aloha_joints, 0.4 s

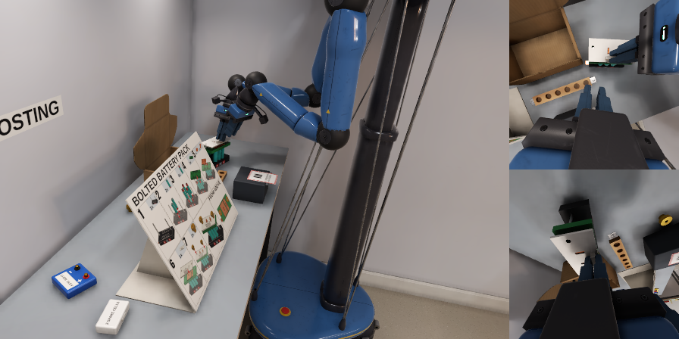R joints -13 0 100 21 -86 124, 456 -49 120, 14 40 -91, -94 35 1, 7. L joints -30 -12 123 0 -86 0, 397 36 184, 37 -20 -91, -49 -87 0, 14. Torso joints 804. Base. Camera 119 1269 652, 13 -89 -44, -98 -19 10
[-0.520, -0.210, 2.155, -0.007, -1.506, 0.007, 0.15, -0.223, -0.007, 1.753, 0.363, -1.508, 2.172, 0.07, 0.804, 0.000, 0.000, 0.000]

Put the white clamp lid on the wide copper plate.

[-0.519, -0.210, 2.155, -0.007, -1.506, 0.006, 0.15, -0.223, -0.008, 1.721, 0.364, -1.478, 2.161, 0.00, 0.804, 0.000, 0.000, 0.000]
